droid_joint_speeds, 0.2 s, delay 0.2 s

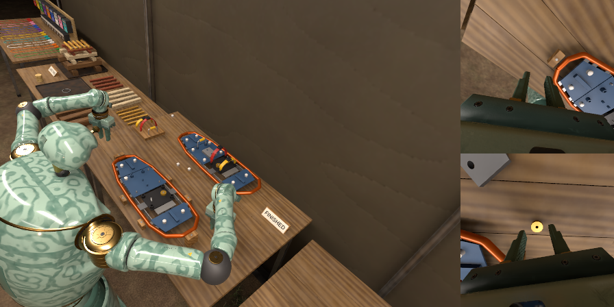R joints 109 64 -97 106 -122 105 0, 506 -339 866, 0 0 -100, 14 -99 0, 44. L joints 110 74 -81 115 144 -129 -72, 453 370 953, 0 1 -100, 34 -94 -1, 29. Torso joints 203. Base. Camera -77 -744 1829, 64 45 -62, 65 -75 12

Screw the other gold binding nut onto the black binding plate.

[-0.05, 0.00, 0.00, 0.00, -0.01, -0.05, 0.02, 0.60, 0.00, 0.00, 0.00, 0.00, 0.00, 0.00, 0.00, 0.73, 0.000, 0.000, 0.000, 0.00]
